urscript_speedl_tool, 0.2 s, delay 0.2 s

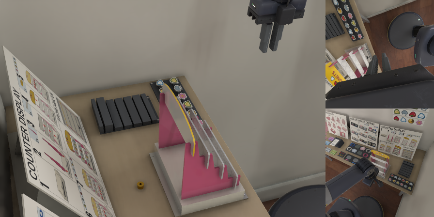R 253 515 835, 0 100 0, 95 0 31, 14. Base. Camera 788, 2 65 76, 100 -3 0

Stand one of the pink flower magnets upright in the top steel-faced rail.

speedl(in_tool([0.169, -0.079, 0.115, -0.11, -0.03, 0.23]), a=5)
rq_move(180)
set_base([0.000, 0.000, 0.00])
